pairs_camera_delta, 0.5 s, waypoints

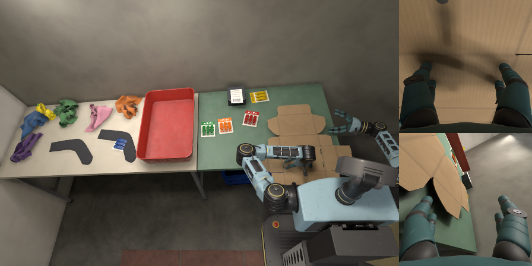R 786 -68 1437, -90 -23 36, -4 -79 -61, 112, tips 19 -66 131, 19 66 131, -19 66 131, -19 -66 131. L 566 180 1409, 15 35 92, -99 6 14, 112, tips 19 67 130, 19 -67 131, -19 -66 131, -19 66 131. Base. Camera 1390, -15 -50 -85

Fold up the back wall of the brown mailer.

R: position x=-65 y=+3 z=+11 rotation rx=-0.7 ry=-2.8 rz=-5.0 thumb thumb_x=+0 thumb_y=+0 thumb_z=+0 index index_x=+0 index_y=+0 index_z=+0 middle middle_x=+0 middle_y=+0 middle_z=+0 ring ring_x=+0 ring_y=+0 ring_z=+0 | L: position x=+0 y=+7 z=+7 rotation rx=+7.4 ry=-0.7 rz=-0.8 grip=-9 thumb thumb_x=+1 thumb_y=-5 thumb_z=+3 index index_x=+0 index_y=+9 index_z=+4 middle middle_x=+0 middle_y=+6 middle_z=+2 ring ring_x=+0 ring_y=-4 ring_z=+2 | base forward=+0 left=+0 turn_left=+0.0
